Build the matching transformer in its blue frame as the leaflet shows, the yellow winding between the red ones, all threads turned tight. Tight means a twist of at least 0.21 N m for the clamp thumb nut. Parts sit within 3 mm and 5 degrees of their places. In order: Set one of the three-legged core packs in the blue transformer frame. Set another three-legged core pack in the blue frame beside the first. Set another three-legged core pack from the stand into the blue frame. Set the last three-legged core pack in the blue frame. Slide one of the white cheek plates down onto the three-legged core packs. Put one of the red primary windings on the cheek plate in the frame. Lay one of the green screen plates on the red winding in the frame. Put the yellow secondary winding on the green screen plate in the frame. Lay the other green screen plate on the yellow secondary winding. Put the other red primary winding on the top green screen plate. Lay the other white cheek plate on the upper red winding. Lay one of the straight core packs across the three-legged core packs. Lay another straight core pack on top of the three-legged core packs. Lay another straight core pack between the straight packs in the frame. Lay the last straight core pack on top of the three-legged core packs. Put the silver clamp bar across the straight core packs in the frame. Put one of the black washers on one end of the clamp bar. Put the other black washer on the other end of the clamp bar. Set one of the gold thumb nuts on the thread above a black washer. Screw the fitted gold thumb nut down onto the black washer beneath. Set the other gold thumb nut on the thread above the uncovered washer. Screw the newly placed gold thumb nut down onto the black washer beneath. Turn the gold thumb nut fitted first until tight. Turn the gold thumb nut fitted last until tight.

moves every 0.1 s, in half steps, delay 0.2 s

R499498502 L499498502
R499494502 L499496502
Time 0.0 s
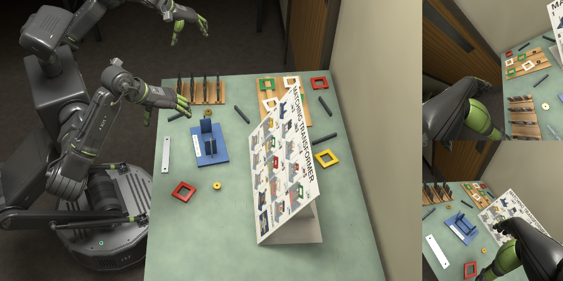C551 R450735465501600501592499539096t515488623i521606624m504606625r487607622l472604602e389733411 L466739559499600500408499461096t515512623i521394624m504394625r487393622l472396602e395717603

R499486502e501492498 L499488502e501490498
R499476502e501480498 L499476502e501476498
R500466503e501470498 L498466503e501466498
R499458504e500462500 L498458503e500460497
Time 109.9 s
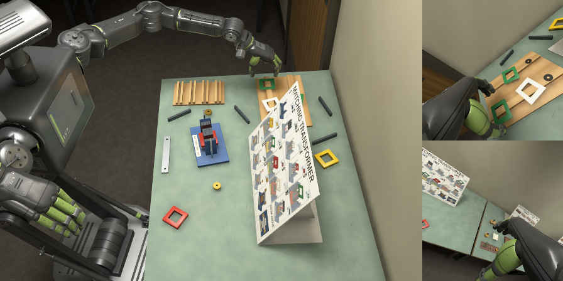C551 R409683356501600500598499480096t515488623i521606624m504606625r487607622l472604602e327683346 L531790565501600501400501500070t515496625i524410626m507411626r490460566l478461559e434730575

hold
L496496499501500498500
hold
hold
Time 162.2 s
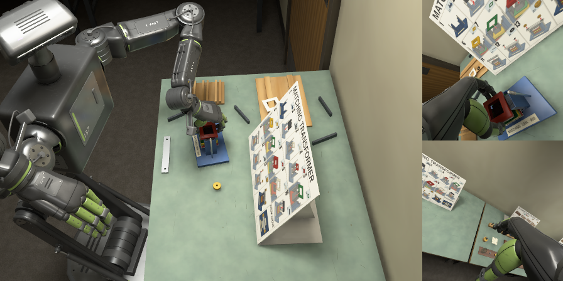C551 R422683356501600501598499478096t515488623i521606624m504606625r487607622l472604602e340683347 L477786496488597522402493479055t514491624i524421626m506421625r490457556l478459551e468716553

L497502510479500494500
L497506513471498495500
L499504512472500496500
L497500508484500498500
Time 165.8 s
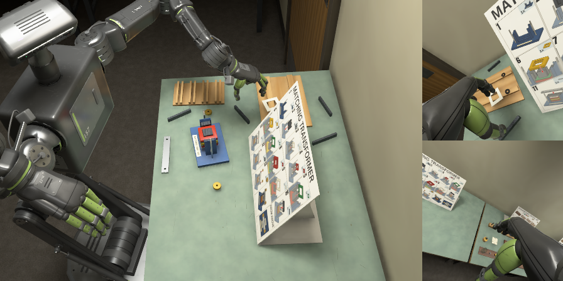C551 R421683356501600500598499478096t515488623i521606624m504606625r487607622l472604602e340683347 L518777527501600502403502477070t515496624i524410626m506410625r490460566l479461559e448711580

L568560550
L558572542498496499500e524522475
L541562532e524518475
L517532513
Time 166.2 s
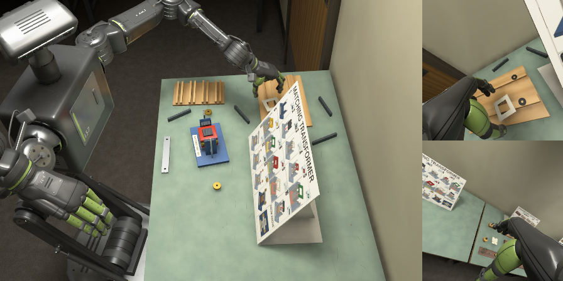C551 R422683356501600500598499478096t515488623i521606624m504606625r487607622l472604602e340683347 L534789538501600501404501474070t515496624i524410626m506410625r490460566l479461559e452715576

L502510501501500498500
L496498499
hold
L497510500
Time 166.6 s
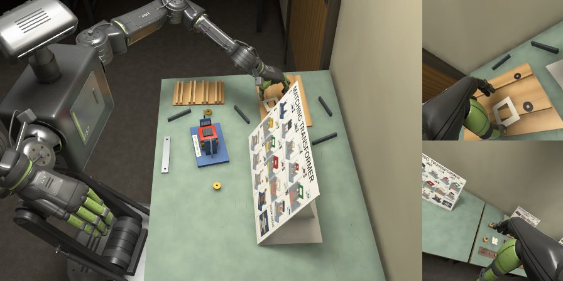C551 R422683356501600500598499478096t515488623i521606624m504606625r487607622l472604602e340683347 L536794540501600501404502473070t515496624i524410626m506410625r490460566l479461559e454717574

L498530499
L498542499
L498538499
L497528500
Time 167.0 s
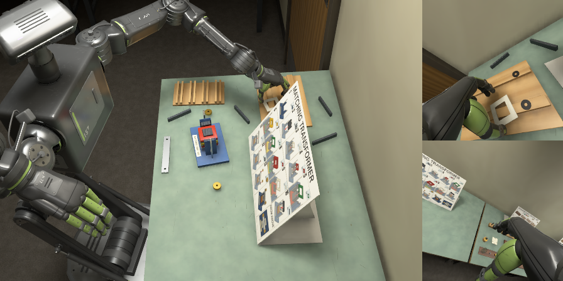C551 R422683356501600500598499478096t515488623i521606624m504606625r487607622l472604602e340683347 L536799540501600502404502473070t515496624i524410626m506410625r490460566l479461559e454719573

L499518502
L499510502
hold
L497498500
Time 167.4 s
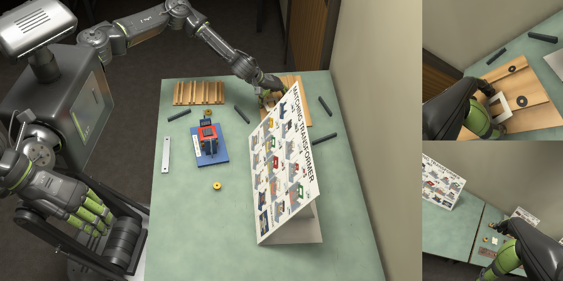C551 R422683356501600500598499478096t515488623i521606624m504606625r487607622l472604602e340683347 L536804540501600502404502473070t515496624i524410626m506410625r490460566l479461559e455721572

Lt500493500i500504500m500506500
Lt500488500i500510500m500512500
Li500510500
Lt500496500i500504500m500505500
Lt500498500i500499499m500501499
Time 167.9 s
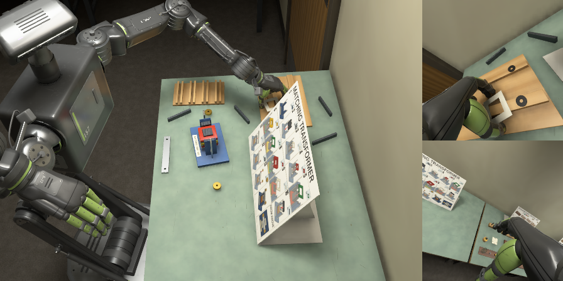C551 R422683356501600500598499478096t515488623i521606624m504606625r487607622l472604602e340683347 L536804540501600502404502473057t515489624i524416626m506417626r490460566l479461559e455721572

Lt500495500m500502499r500500498l500499498
Lt500494500i499500500r500500497l500500497
L499492502i500502501m500503500
L499486502r500500497l500500498
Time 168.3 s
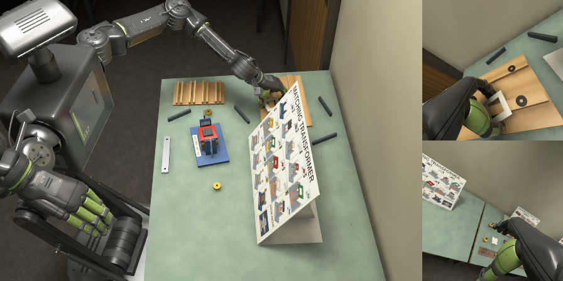C551 R422683356501600500598499478096t515488623i521606624m504606625r487607622l472604602e340683347 L536804540501600502404502473057t515489624i524416625m506417625r490460565l479461558e455721572

L498478499
L497474500
L499470502i500502499m500504499r499499498l500499498
L499470502
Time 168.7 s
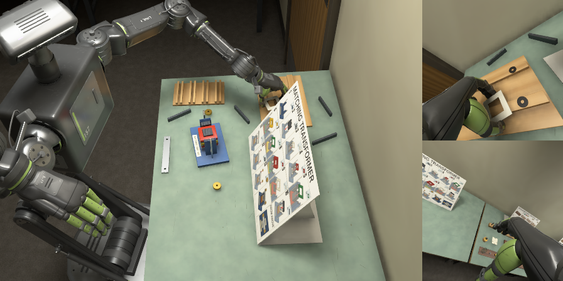C551 R422683356501600500598499478096t515488623i521606624m504606625r487607622l472604602e340683347 L536801540501600502404502473057t515489625i524417626m506417626r491460562l478461556e454720573

L498480499
hold
hold
L499498502
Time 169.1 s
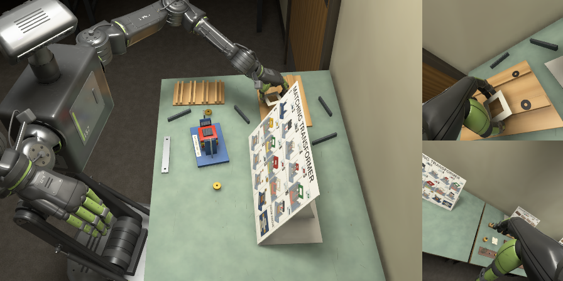C551 R422683356501600500598499478096t515488623i521606624m504606625r487607622l472604602e340683347 L536797540501600502404502473057t515489625i524417625m506418625r490459560l478460554e454719574

L494494498
L470472480502502501500
L445450460505502504500e489472514
L431438452508504506500
L427440447507504508500
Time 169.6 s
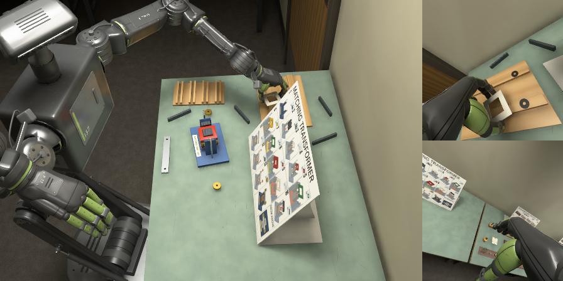C551 R422683356501600500598499478096t515488623i521606624m504606625r487607622l472604602e340683347 L532793537501600502404501474057t515489625i524417625m506418625r490459560l478460554e452716576

L424446444507504508500
L423454443508506509500
L420466441508506509500
L416482438507504508500e520486477
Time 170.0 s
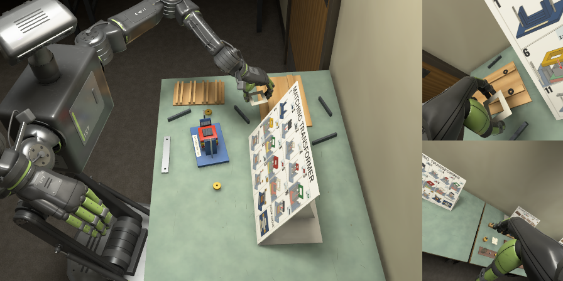C551 R421683356501600500598499478096t515488623i521606624m504606625r487607622l472604602e340683347 L517781526496600508403498476057t515489625i524417625m506418625r490459560l478460554e451711577

L415496437507504508500e527488468
L415508437508506509500
L416516438510506507500
L416518438508506506500
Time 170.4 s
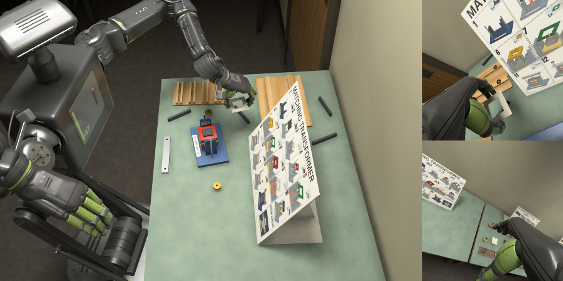C551 R422684356501600500598499478096t515488623i521606624m504606625r487607622l472604602e340683347 L499778513492599513402495480057t515489625i524417625m506418625r490459560l478460554e456710571

L416522438507504508500
L423522443505504506500
L451514465
L483502489
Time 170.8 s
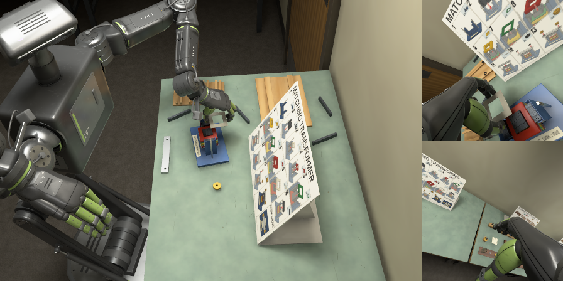C551 R422683356501600500598499478096t515488623i521606624m504606625r487607622l472604602e340683347 L481783499488597520402491483057t515489625i524417625m506418625r490459560l478460554e465713558

L496498502
hold
L500502503
L499510502e503498500
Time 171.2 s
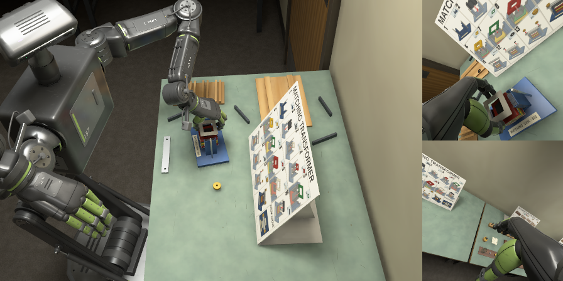C551 R422683356501600501598499478096t515488623i521606624m504606625r487607622l472604602e340683347 L477784496487597520402491484057t515489625i524417625m506418625r490459560l478460554e466713556

L499518502497500500500
L499514502
L499510502
hold
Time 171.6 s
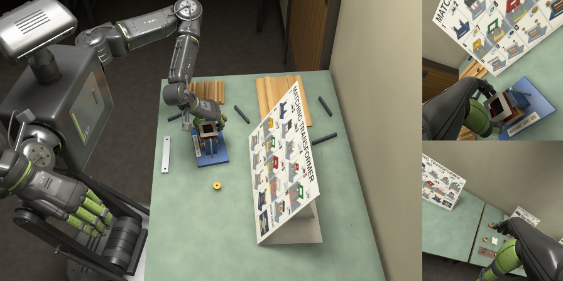C551 R422684356501600501598499478096t515488623i521606624m504606625r487607622l472604602e340683347 L477786496487597519402490484057t515489625i524417625m506418625r490459560l478460554e466714556

L498502499
L500502500
L499502502
L495500504500500497500
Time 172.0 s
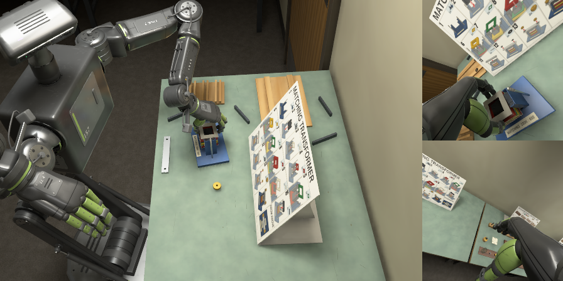C551 R422683356501600501598499478096t515488623i521606624m504606625r487607622l472604602e340683347 L477787496487597519402490484057t515489625i524417625m506418625r490459560l478460554e466715556

L490500503499500494500
L492500501497500490500
L493500502495502486500
L497500508493500490500
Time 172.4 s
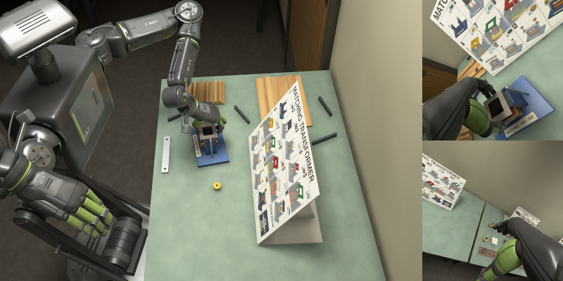C551 R422683356501600501598499478096t515488623i521606624m504606625r487607622l472604602e340683347 L476788496490598519402493484057t515489625i524417625m506418625r490459560l478460554e466716556

L497500510488500493500
L498504509481500495500
L498506509478500496500
L498504506484500498500
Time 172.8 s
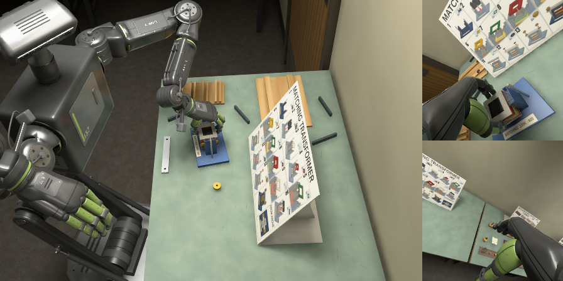C551 R422684356501600501598499478096t515488623i521606624m504606625r487607622l472604602e340683347 L476788497497599512401499485057t515489625i524417625m506418625r490459560l478460554e464717561

hold
L499500502
hold
Lt500496500m500502500
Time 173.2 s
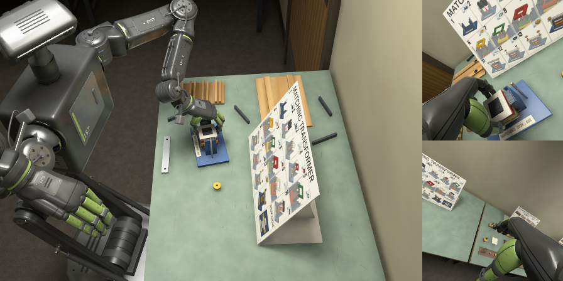C551 R421683356501600500598499478096t515488623i521606624m504606625r487607622l472604602e340683347 L476789497498600503401499485057t515489625i524417625m506418625r490459560l478460554e461718565

Lt500499500i500501500m500501500
Lt500501500i500499500m500499500
Lt500503500i500497500m500497500
Lt500504500i500496500m500496500
Lt500503500
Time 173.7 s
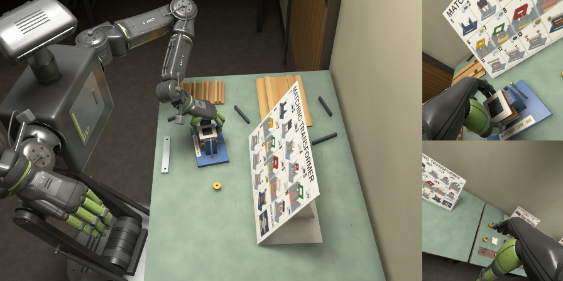C551 R421683356501600501598499478096t515488623i521606624m504606625r487607622l472604602e340683347 L476789497498600503401499485059t515490625i524416625m506416625r490459560l478460554e461718565

Lr500500502l500500502
Ll501501504
L500496503r500500503
L500488503l501501503
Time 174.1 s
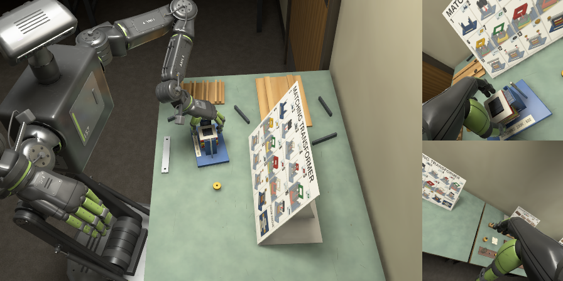C551 R421683356501600501598499478096t515488623i521606624m504606625r487607622l472604602e340683347 L476789497498600503401498485065t515493625i524413625m506413625r490459562l478460556e461718565

L499478502r500500502l500500502
L499460502r500500502e499472504
L503448500t500495500i500507500m500506500r500501502l500500501
L523446490t500489500i500513500m500512500
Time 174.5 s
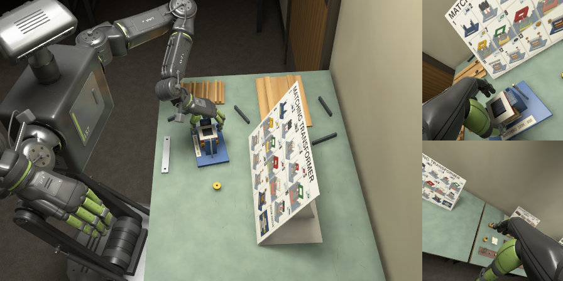C551 R422683356501600500598499478096t515488623i521606624m504606625r487607622l472604602e340683347 L476785497498600503401498485065t515493625i524413625m506413625r490459564l478461559e461715566

L542454482500502500500t500489500i500513500m500512500
L553456477498504499500t500490500i500512500m500512500
L554456476498506499500t500490500i500512500m500512500
L554456476t500490500i500510500m500511500
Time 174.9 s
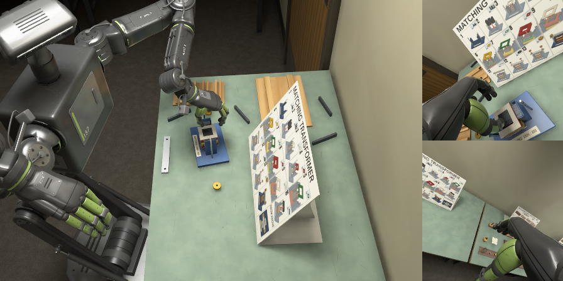C551 R421683356501600501598499478096t515488623i521606624m504606625r487607622l472604602e340683347 L484775493498600502401499486041t515482625i524427625m506426625r490460566l478461559e461710564

L549458479498502499500t500490500i499505500m500505500e509474479
L530474488498502499500t500495500i499503500m500503500
L510490497t500499499i500501500
Lt500496498i500503499m500504499r500500499l500500499
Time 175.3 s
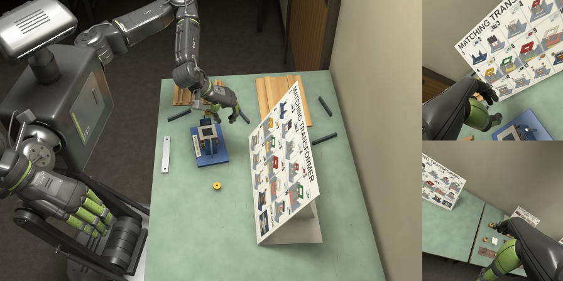C551 R422684356501600501598499478096t515488623i521606624m504606625r487607622l472604602e340683347 L494767489499600502401499488021t515471625i524436625m506435625r490460566l478461559e463705561

Lt500499500i500499500m500501500r500500501l501500500
Lt500496499i500501499m500502499r500500499l501500499
Lt500497500i500501500r500500497l501500498
Lr500500497 B503501502
Lt500498500r500500497l500500497 B512504509
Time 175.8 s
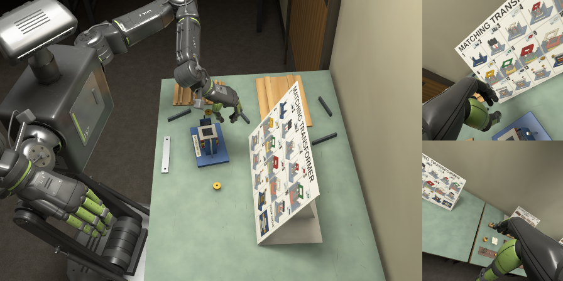C551 R422683356501600500598499478096t515488623i521606624m504606625r487607622l472604602e340683347 L494767489499600502401499489016t515469624i524437625m506438625r490460565l479461559e463705561

Lt500503501i500499501m500498501r500500502l500500502 B524509519
Lr500500502l500500502 B536515528
B545519535
Lr500500502l500500501 B551521539
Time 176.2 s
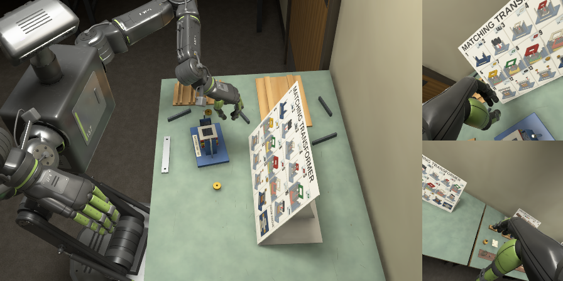C551 R430683358502600501598498482096t515488623i521606624m504606625r487607622l472604602e356682347 L498766494500600502401500485015t515468624i524438625m506438625r490460564l479461557e468705567

Ll500500501 B552521540
B548520538
B542517533
B533513526
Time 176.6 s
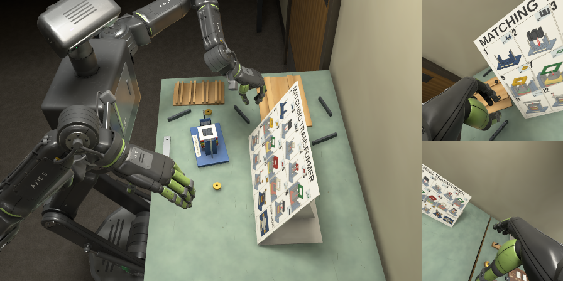C551 R469684371500600500600500493096t515488623i521606624m504606625r487607622l472604602e393682351 L520768514498600501404499474018t515470624i524437626m506437625r490460566l479461559e479705582

B521508517
hold
hold
L492494497
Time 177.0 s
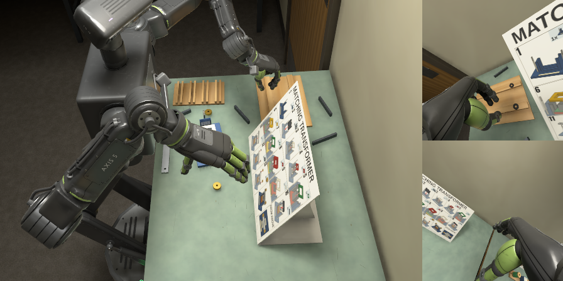C551 R489683380500600500600500500096t515488623i521606624m504606625r487607622l472604602e410683353 L530767526498600501406499467018t515470624i524437626m506437625r490460566l478461559e483705589

hold
hold
hold
hold
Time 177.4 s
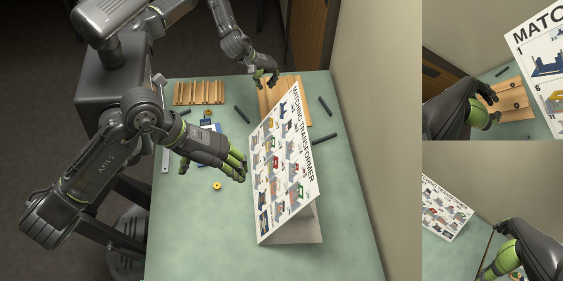C551 R486683379501600501600499500096t515488623i521606624m504606625r487607622l472604602e409683353 L527766525499600502406499467018t515470624i524437626m506437625r490460566l478461559e483705589

hold
hold
hold
L537498508
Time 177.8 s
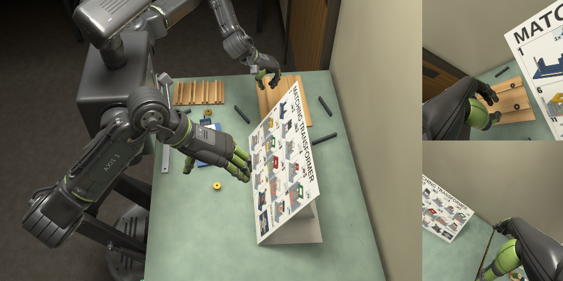C551 R488684380501600501600499500096t515488623i521606624m504606625r487607622l472604602e410683353 L529767525498600501406499467018t515470624i524437626m506437625r490460566l478461559e483705589

L578500517
L594500522500502500500
L594498522e514500485
L593498521498502499500e517500481
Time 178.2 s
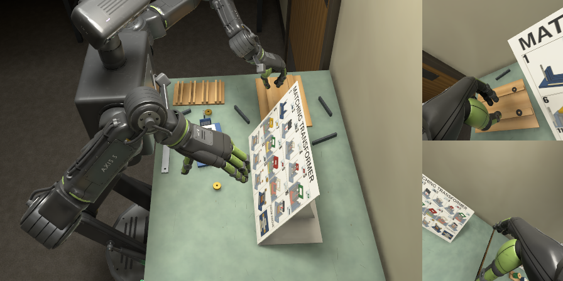C551 R487683379501600501600499500096t515488623i521606624m504606625r487607622l472604602e410683353 L539767527498600502406499467018t515470624i524437626m506437625r490460566l478461559e484706587

L591500520e522504474
L591508520e523506470
L588520520500502497500
L581534519
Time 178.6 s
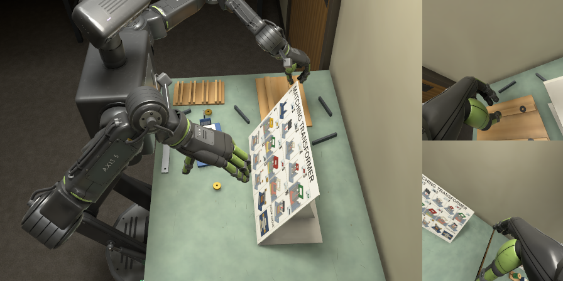C551 R487683379501600501600499500096t515488623i521606624m504606625r487607622l472604602e410683353 L559768531498600501405498468018t515470624i524437626m506437625r490460566l478461559e489706581

L575546517
L565562514
L554574511500502497500
L540584510e520546460
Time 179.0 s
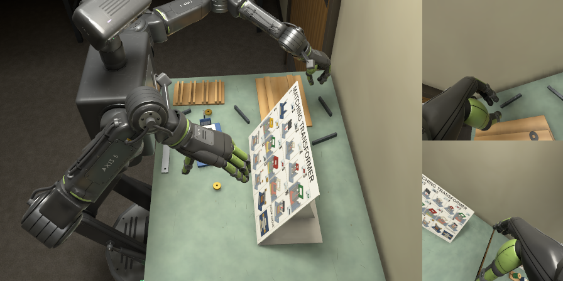C551 R487683379501600501600499500096t515488623i521606624m504606625r487607622l472604602e409683354 L576776534498600501405499469018t515470624i524437626m506437625r490460566l478461559e495713573

L530582510
L516550505
L503520502
hold
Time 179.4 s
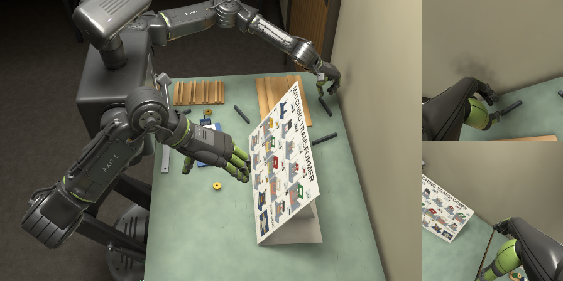C551 R487683379501600501600499500096t515488623i521606624m504606625r487607622l472604602e410683353 L585793536499600501405499470018t515470624i524437626m506437625r490460566l478461559e498722566

L496498502500500500500
hold
hold
L500522500
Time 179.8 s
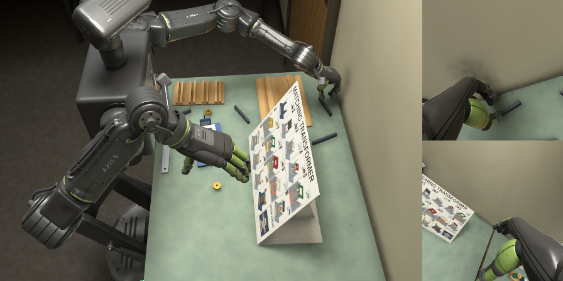C551 R487683379501600501600499500096t515488623i521606624m504606625r487607622l472604602e410683353 L585794536499600501404499470018t515470624i524437626m506437625r490460566l478461559e498722566

L499546502
L497550500
L498536503
L499522502
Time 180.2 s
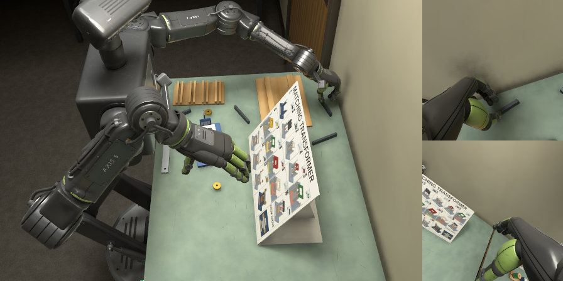C551 R487684379501600501600499500096t515488623i521606624m504606625r487607622l472604602e410683353 L585801536499600501404499470018t515470624i524437626m506437625r490460566l478461559e498727564

L497514500
L497506500
hold
hold
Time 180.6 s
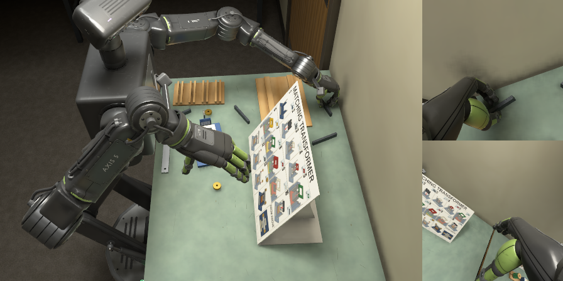C551 R487683379501600501600499500096t515488623i521606624m504606625r487607622l472604602e410683353 L585806536499600501404499470018t515470624i524437626m506437625r490460566l478461559e498729563

Lt500495500i500506500m500505500
hold
Lt500495500i500506500m500505500
Lt500495500i500506500m500505500
Lt500495500i500506500m500505500
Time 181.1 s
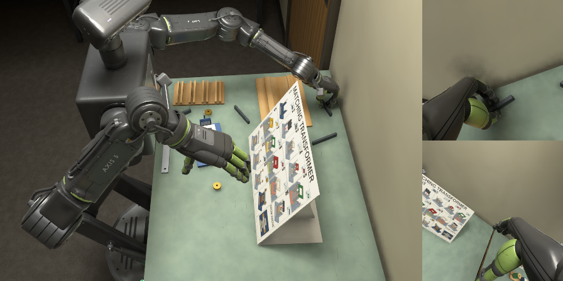C551 R487683379501600501600499500096t515488623i521606624m504606625r487607622l472604602e410683353 L585806536499600501404499470009t515466625i524442626m506441625r490460566l478461559e498729563

Lt499500500i500501499m500505500
Lt500496499i499503499m500501499
Lt501491497i499505498m500502498r500500498l500500499
Lt501486495i499506498m499504497r500500497l501500497
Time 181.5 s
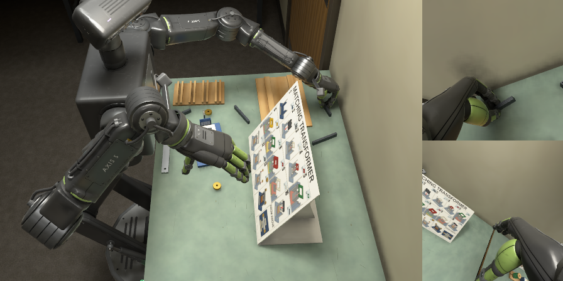C551 R487683379501600501600499500096t515488623i521606624m504606625r487607622l472604602e410683353 L585805536499600501404499470005t515466625i524445626m507445626r490460566l478461559e498729563

Li499506498
Lt501488496i498507498m499505498r500500497l501499497
L499494502r500500497l501499498
L499488502l500500498
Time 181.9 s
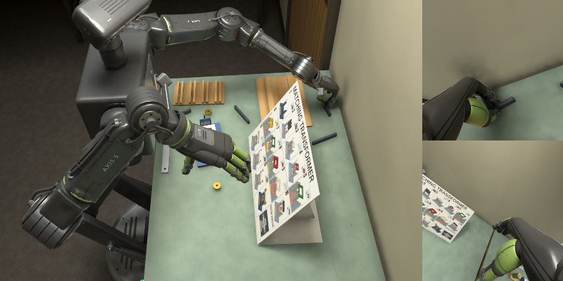C551 R487683379501600501600499500096t515488623i521606624m504606625r487607622l472604602e410683353 L585806536499600501404499470003t515463624i524446626m506444625r490460563l479461557e498729563

L498478503r500500497l500500498
L498470503
L499458502r500499497l500499498e502472507
L497450500
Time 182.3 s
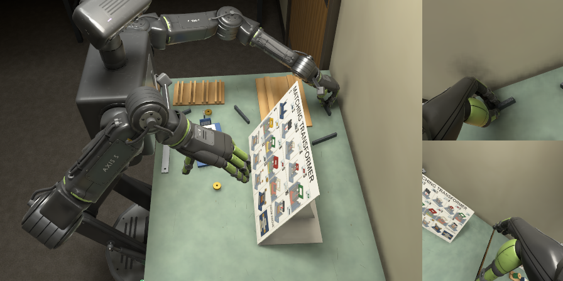C551 R487684379501600501600499500096t515488623i521606624m504606625r487607622l472604602e410683353 L585803536499600501405500470003t515463624i524446626m506444626r490460560l479460554e498727564

L497464500
Lr500499498l500499498
L499498502
hold
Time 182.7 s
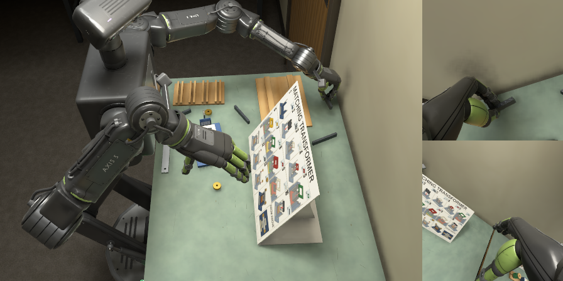C551 R487683379501600501600499500096t515488623i521606624m504606625r487607622l472604602e410683353 L585795536499600501405500470003t515463624i524446626m506444626r490459558l479459553e498723566

L494490501m500506497r500499499
L482454497
L469416491
L453400486
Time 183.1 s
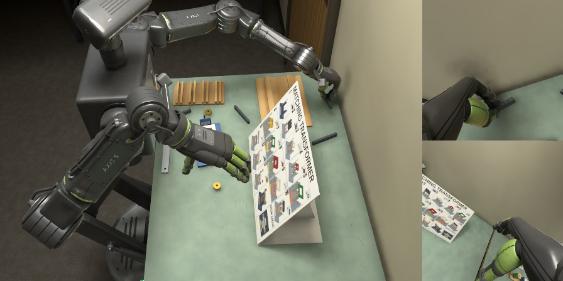C551 R487684379501600501600499500096t515488623i521606624m504606625r487607622l472604602e410683353 L584794536499600501404499470003t515463624i524446626m506444625r490458556l478458551e497721567

L438406482e481448538
L427414480e475446539
L427426480
L453456489
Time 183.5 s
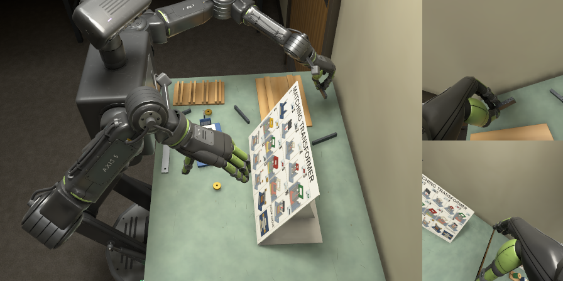C551 R487683379501600501600499500096t515488623i521606624m504606625r487607622l472604602e410683353 L574775532500600501405500470003t515463624i524446626m506444625r490458556l478458551e493710576

L482480497
hold
hold
hold
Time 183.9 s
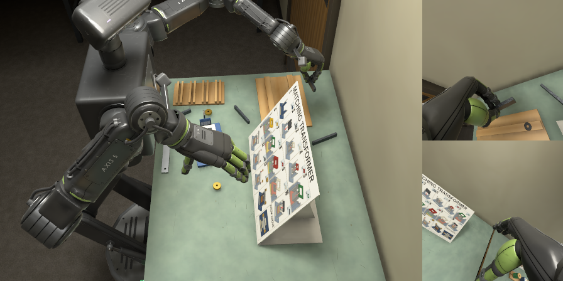C551 R487683379501600501600499500096t515488623i521606624m504606625r487607622l472604602e410683353 L566767530499600501405500470003t515463624i524446626m506444625r490458556l478458551e491707579

B493497505
B480492514
Lt502489497r499499500 B466487523
B455482530
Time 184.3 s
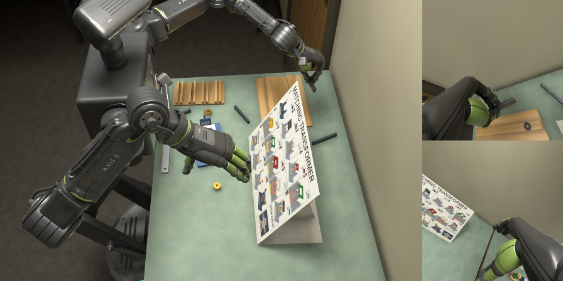C551 R488684380500600500600500501096t515488623i521606624m504606625r487607622l472604602e408683352 L565768531498600501405499469003t515463624i524446626m506444625r490458556l478458551e486707579

B448478535
B445477538
B446478538
B451480534
